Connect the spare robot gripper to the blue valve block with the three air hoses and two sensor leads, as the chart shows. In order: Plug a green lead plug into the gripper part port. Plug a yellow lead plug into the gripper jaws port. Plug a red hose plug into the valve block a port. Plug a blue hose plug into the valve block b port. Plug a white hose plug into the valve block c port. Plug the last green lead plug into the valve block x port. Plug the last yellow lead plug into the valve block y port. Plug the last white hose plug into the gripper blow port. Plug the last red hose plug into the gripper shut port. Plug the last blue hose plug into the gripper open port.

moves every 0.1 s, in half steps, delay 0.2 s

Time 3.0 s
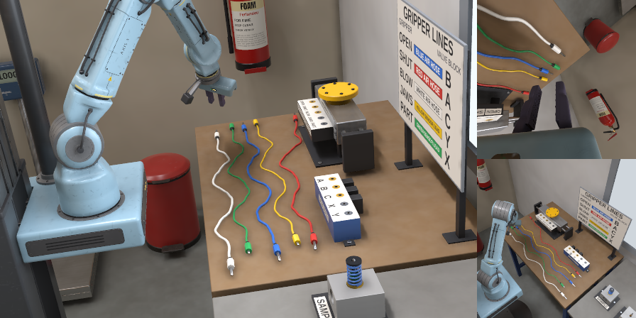C526 R460684736501591542408484537024e438577665

R514554541489466488500
R515550543489466488500
R517548542489466491500
R515544539487470492500
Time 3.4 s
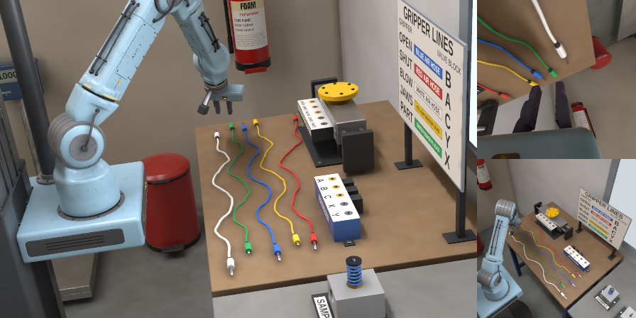C526 R463694745499593536401493515024e443584675

R512538535488474494500
R509528528492478496500
R507518517495486496500
R503508508
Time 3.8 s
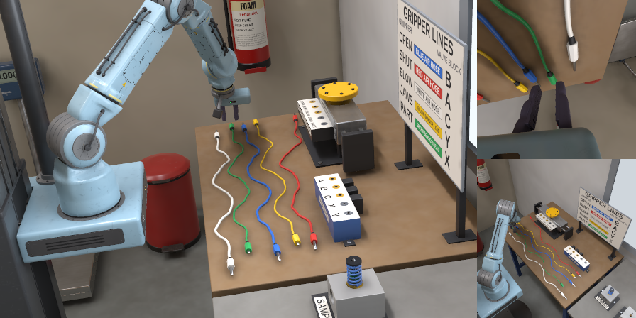C526 R466703753497596527400499492024e447596687

R500502503500498500500
hold
hold
hold
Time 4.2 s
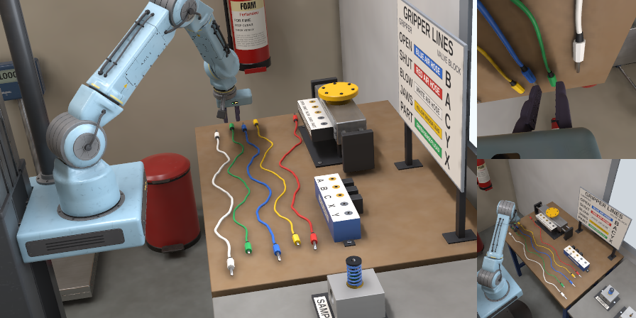C526 R467705754497597526401500489024e448597689

hold
R501504504
R499508508
R498514514499502498500
R498520518499504498500
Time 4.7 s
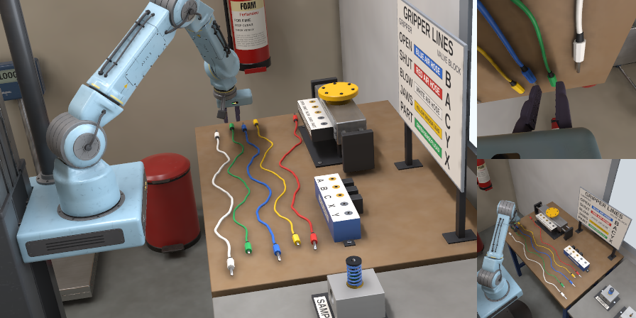C526 R467705755497597526401500489024e448598689

R499524520500504500500
R500526517
R498524511
R500518507
